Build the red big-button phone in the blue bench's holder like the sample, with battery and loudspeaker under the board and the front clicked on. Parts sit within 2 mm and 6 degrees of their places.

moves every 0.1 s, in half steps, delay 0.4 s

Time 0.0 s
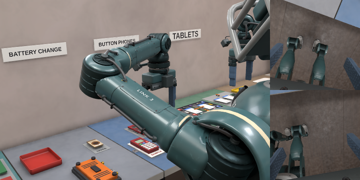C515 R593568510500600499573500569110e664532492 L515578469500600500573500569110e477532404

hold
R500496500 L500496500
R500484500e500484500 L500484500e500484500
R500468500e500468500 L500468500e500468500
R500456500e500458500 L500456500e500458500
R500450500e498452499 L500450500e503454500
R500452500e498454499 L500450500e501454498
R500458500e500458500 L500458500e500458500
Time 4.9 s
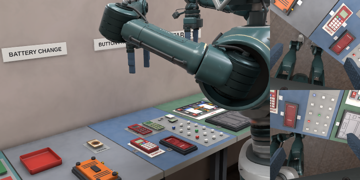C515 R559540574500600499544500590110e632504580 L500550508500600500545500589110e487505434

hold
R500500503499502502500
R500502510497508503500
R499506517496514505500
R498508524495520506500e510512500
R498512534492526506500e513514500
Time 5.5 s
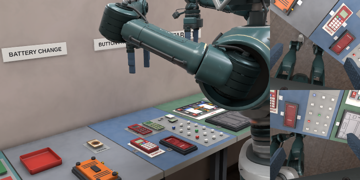C515 R559540574500600499545501589110e632505580 L500550508500600500545500589110e487505434

R498516543491532508500e515522504
R501522550488536508500e518532507
R501530555487542510500e515538507
R500538560484546510500e515542507
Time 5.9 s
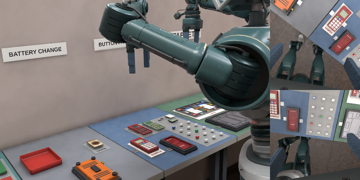C515 R559542579495600495558507582110e634508581 L500550508500600500545500589110e487505434

R499544564482548509500e515546507
R499554567482552506500e508550509
R498566566481554505500e505554509
R498576563479552503500e500556510
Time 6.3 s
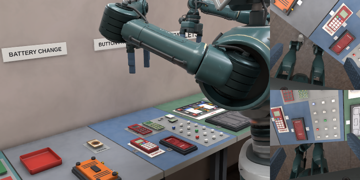C515 R559548591485598488579519558110e638516582 L500550508500600500545500589110e487505434

R493586559479552501500e493560512
R490596554478552495500e487560510
R487602547481550492500e480556512
R484608539480548489500e473552511
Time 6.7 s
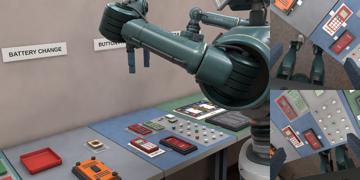C515 R559563606475595481594528519110e639528585 L500550508500600500545500589110e487505434

R479608532482546488500e464548512
R474606525487542484500e461542509
R473604520491538482500e456538510
R473598514494534482500e451534509
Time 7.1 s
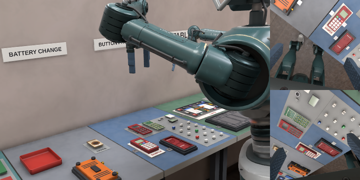C515 R557585616472593476595523478110e634541587 L500550508500600500545500589110e487505434

R471590513497530482500e448530506
R473582511501528480500e445524507
R474572512504526480500e447516505
R476560514508522481500e448510504
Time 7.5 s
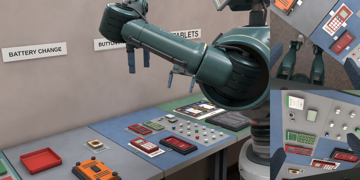C515 R551608621476594476586508449110e624550589 L500550508500600500545500589110e487505434

R478546518511520483500e452506502
R479538519513518485500e456502500
R483528520513514487500e460498501
R483520520512512489500e462496499
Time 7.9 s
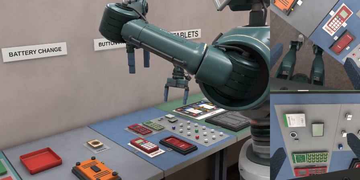C515 R546624624486597481575498433110e611554590 L500550508500600500545500589110e487505434

R486514520513510490500e466496500
R488508518512508492500e473496498
R492504516509506495500e480496499
R494502513508504496500e484496500
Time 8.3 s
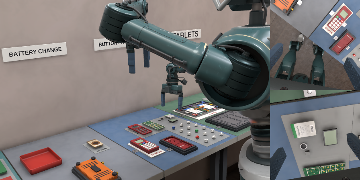C515 R542631628495599491566497425110e602554590 L500550508500600500545500589110e487505434

R496502507505502497500
R497500503501502498500
hold
hold
